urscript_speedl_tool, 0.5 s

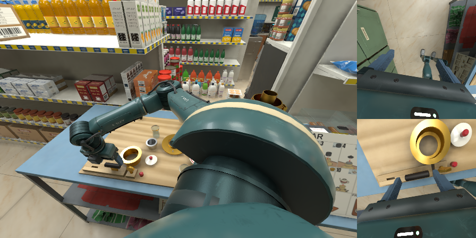R -289 493 342, 3 98 21, 99 0 -15, 82. L -545 253 -223, 0 100 0, 45 0 89, 110. Base. Head -63 38. Camera 1386, 0 62 79, 100 0 0

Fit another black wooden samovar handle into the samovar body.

speedl(in_tool([-0.012, 0.001, 0.050, 0.00, 0.00, 0.00]), a=5) # right
rq_move(64) # right
speedl(in_tool([0.000, 0.000, 0.000, 0.00, 0.00, 0.00]), a=5) # left
rq_move(0) # left
set_base([0.000, 0.000, 0.000])
set_head([0.00, 0.00])
